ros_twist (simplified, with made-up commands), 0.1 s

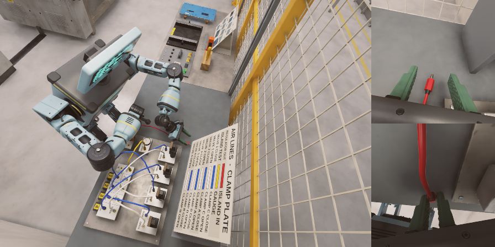R 287 -32 38, -30 -5 -95, 53 -84 -12, 15. L 647 62 56, 81 14 -57, 17 -99 0, 54. Base. Camera 767 -432 1062, -16 50 -85, 88 46 11

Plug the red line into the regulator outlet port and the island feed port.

right_twist: {linear: {x: 0.000, y: 0.000, z: 0.000}, angular: {x: 0.00, y: 0.00, z: 0.00}}
right_gripper: {position: 0.000}
left_twist: {linear: {x: -0.009, y: -0.010, z: -0.074}, angular: {x: 0.08, y: 0.00, z: -0.49}}
left_gripper: {position: 0.027}
cmd_vel: {linear: {x: 0.000, y: 0.000}, angular: {z: 0.00}}
